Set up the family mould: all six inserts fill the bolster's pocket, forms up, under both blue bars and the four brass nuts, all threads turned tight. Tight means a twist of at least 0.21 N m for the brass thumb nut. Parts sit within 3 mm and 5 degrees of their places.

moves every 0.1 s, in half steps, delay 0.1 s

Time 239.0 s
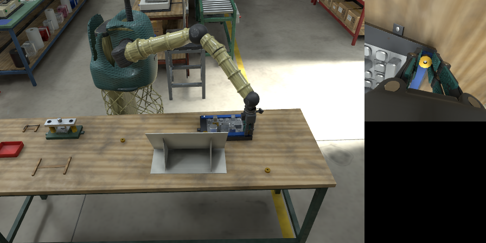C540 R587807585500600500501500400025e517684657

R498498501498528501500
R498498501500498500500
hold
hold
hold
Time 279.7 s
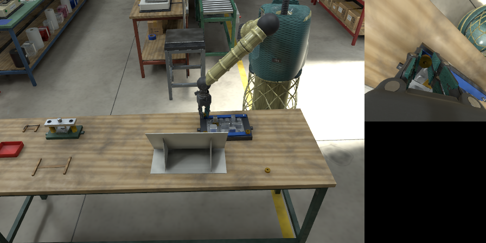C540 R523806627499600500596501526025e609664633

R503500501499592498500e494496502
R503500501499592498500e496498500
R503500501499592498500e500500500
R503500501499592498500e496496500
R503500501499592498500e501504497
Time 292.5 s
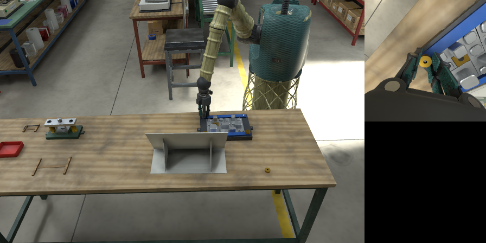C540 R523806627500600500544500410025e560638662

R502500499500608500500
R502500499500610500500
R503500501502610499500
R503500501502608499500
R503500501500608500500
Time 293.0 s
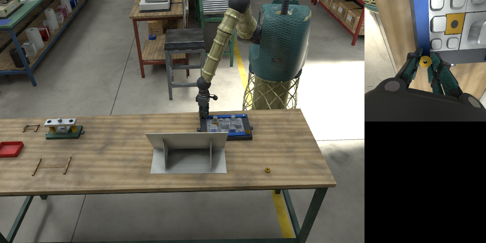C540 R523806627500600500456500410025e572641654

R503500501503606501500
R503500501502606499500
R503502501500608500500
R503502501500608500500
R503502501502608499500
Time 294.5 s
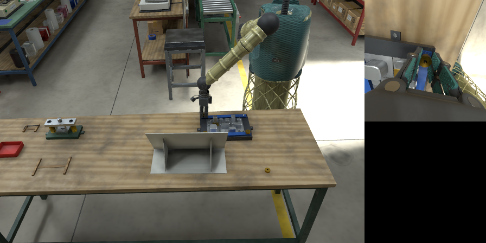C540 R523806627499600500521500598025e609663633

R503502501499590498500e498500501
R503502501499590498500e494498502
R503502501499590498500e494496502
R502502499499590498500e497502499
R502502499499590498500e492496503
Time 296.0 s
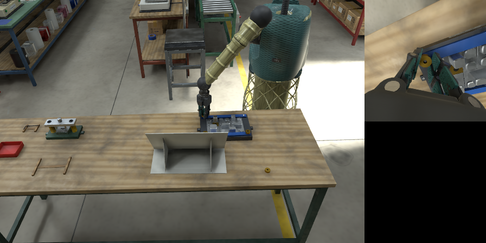C540 R523806627499600500577501436025e599655638

R502502499499554498500e517518489
R502502499499554498500
R503502501499550498500
R502502499499530498500
R503502501500510500500
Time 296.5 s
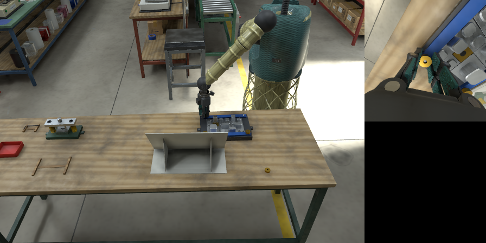C540 R523806627499600500538501408025e605660635

hold
hold
R500500500500500500500
hold
hold
hold
R500500500500500500500
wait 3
R500500500500500500510
R500500500500500500509e491494504
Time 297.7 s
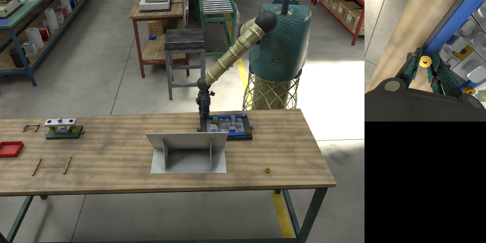C540 R523806627499600500536501407026e606661634

R501502502500494500500e473480513
R501502502500462500500e451462524
R502500499500430500500
R500498500500412500500e446462528
R502498499500404500500e441460534
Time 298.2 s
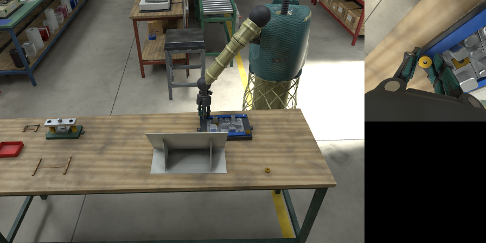C540 R523806627499600500566501425034e598654638

R500498500500404500500
R500498500500408500500e446470530
R503498501500410500500
R503498501500406500500
R501500502500402500500
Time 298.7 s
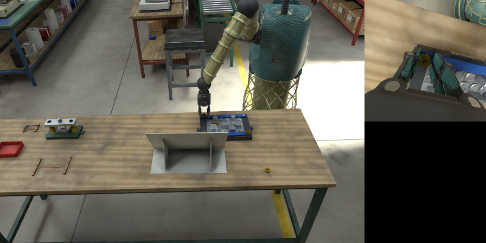C540 R524806627500600500600500503034e583645647

R500500500500400500500e442480535
R500500500501400502500e438480537
R500498500501400502500
R502498499500420500466
R502500499500458500500
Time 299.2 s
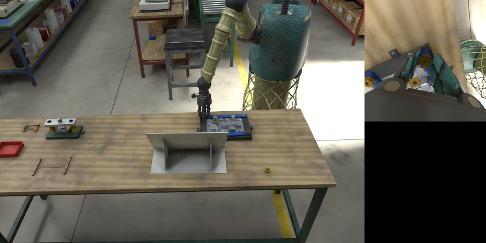C540 R523806627499600500557500582034e568640656

R500500500500488500500
hold
hold
R503498501500500500500
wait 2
R503498501500524500500e533508481
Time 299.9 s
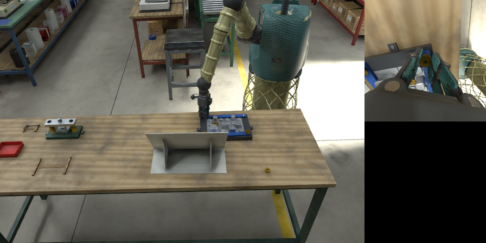C540 R523806627499600500548500588025e566640658

R503498501500548500500
R502498499500556500500
R503498501500556500500
R503498501500556500500
R503498501500556500500
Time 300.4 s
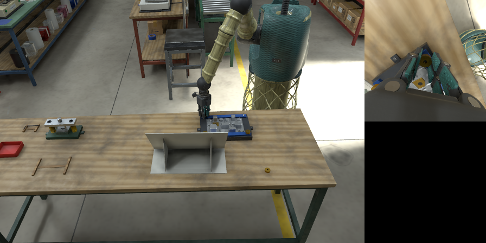C540 R523806627500600500580501560025e575642652

R503498501500556500500e540516477
R503498501500554500500
R503498501500542500500e530512483
R501498502500500500500
hold
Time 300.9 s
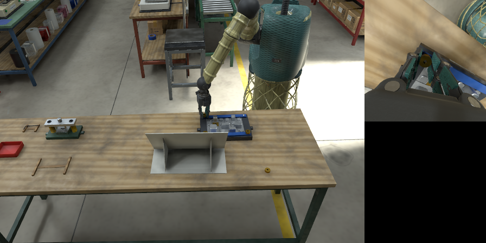C540 R523806627499600500597501526025e583646647

hold
R502498499
hold
hold
R502498499500504500500
R502498499500512500500
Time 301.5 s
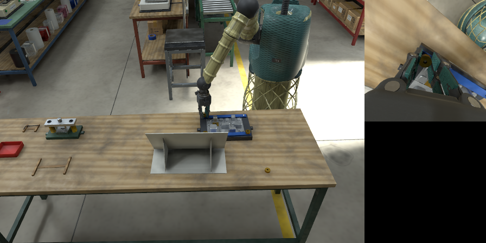C540 R523806627499600500596501528025e583645647

R502498499500514500500
hold
hold
R500500500500500500500
hold
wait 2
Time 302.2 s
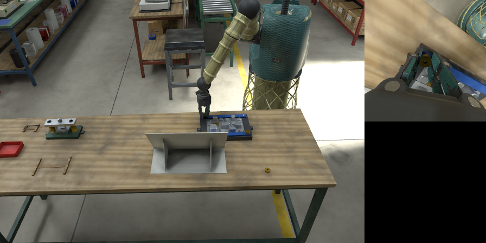C540 R523806627499600500597501523025e585646646

R500500500500500500510
R500500500500500500509
hold
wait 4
R503498501
hold
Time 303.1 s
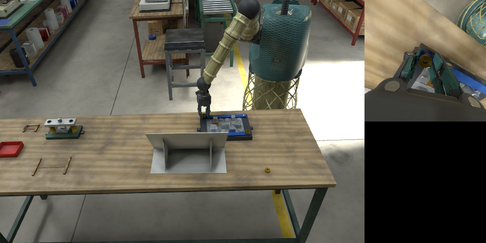C540 R523806627499600500597501523034e584646646

hold
R500500500
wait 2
R500474500500502500500
R503444501498504501500
R514410496492502505500e549438547
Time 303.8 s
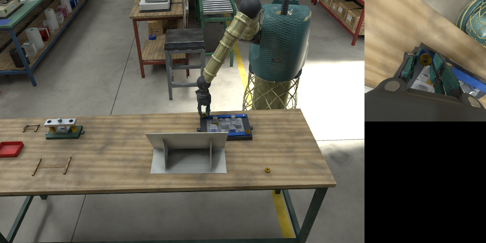C540 R523803627499600500598501522034e586645646

R525390491485498510516e561420568
R542392484474498515500e563410586
R557408477466498517500e543406603
R550434477471498514500e515426590
R532462484479500509500e496456560
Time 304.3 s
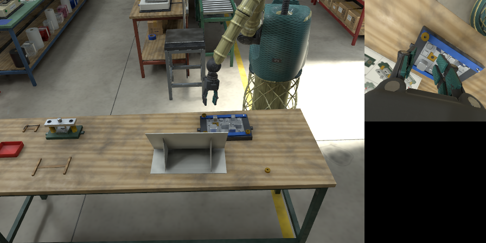C540 R533777623487597478596517521050e600624666

R521482484486500504500
R519486485489498505500e468474542
R520484487489498505500e453472549
R523482492488498503500e460476545
R522482490488498503500e501486523
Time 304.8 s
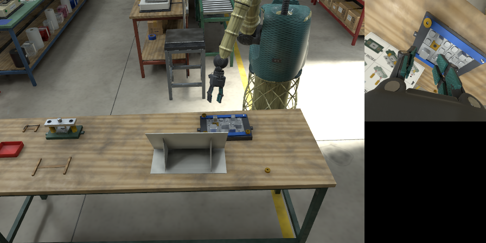C540 R539771619482592466595525519050e595615680

R521484489488500503500e550498496
R525484484488500503500e584508479
R545474466483498504500e608514480
R572462442478496502500e592504502
R588462422480494499500e533488522
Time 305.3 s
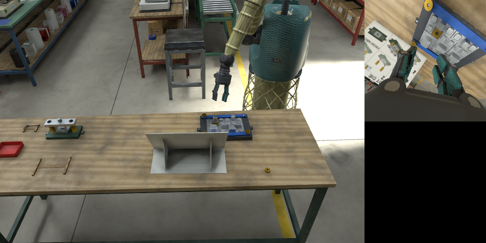C540 R551764611480585452594531516050e614615680

R587472413488492493500e485486521
R579486401495492492500e469496503
R574496393495492492500e466508484
R570500388495494492500
R566506388494494494500
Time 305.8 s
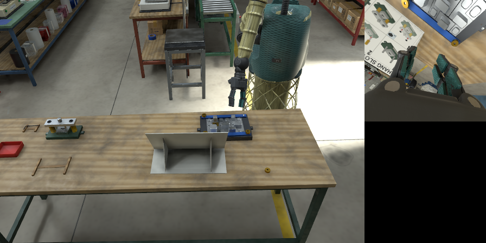C540 R570761587487583445594528520050e610614681

R559514388494494494500
R556520385494494494500
R554524384497496495500
R550530386500496496500
R544532395504496495500
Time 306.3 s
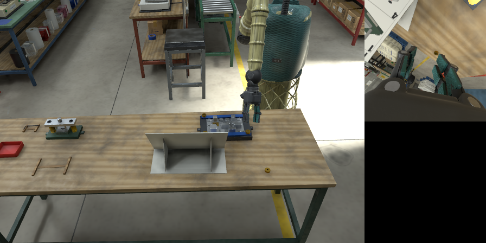C540 R586766557493582443594524523050e602623667

R536530412511498495500e390566445
R530530421517498496500e393574445
R531536416524498496500e412596433
R535548406533498495500e455616415
R536558408538498497500e506622410
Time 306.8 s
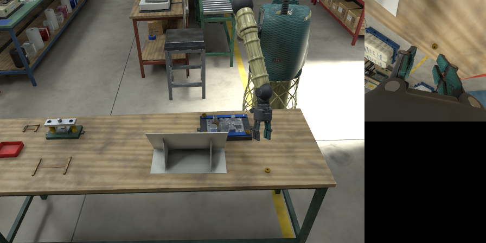C540 R596775533497590457595516528050e576643650

R536560419538496497500e531628411
R534562431537498498500e532640417
R524568442532498498500
R517574449528498499500
R512574464522500500500
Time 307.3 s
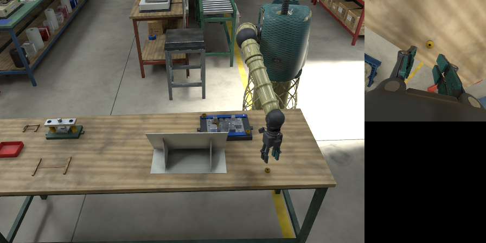C540 R604792513500600491594503534050e581680627

R510568479513500501500
R503546491504500502500
R499520498
hold
R500498500
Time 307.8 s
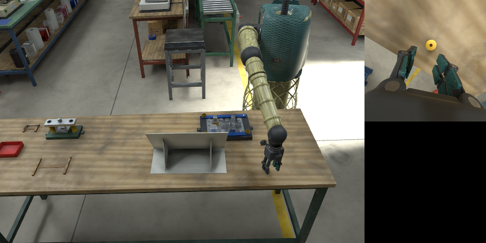C540 R606805509500600500594500534050e588703620

hold
R498502504500488500500
R497504509500464500500
R497504514500440500500
R498506516500424500500
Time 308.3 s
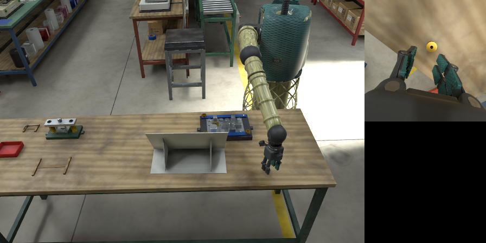C540 R605805510500600500586500550050e587702620

R498508516500416500500
R499508513500412500500
R498508511498412501500e468508502
R498510511498414501500
R498510511500414500500
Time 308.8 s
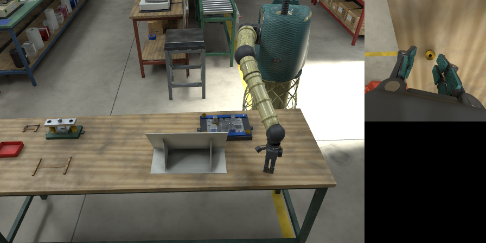C540 R605808514500600499516501599050e578702622

R498508508500412500500
R500512507500412500500
R497514507500414500500
R497516507500418500500
R500520504500426500500
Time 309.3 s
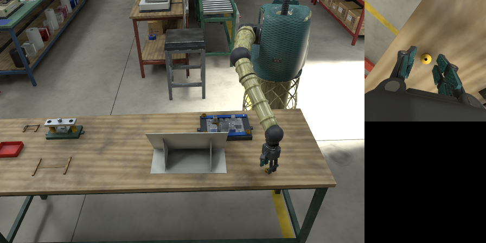C540 R604811516500600500446500584050e574705622

R502522503500448500500
R500526500500476500500e493524500
R500522500500494500460e497518499
R498512501500500500460e499510498
R500500500498502501460
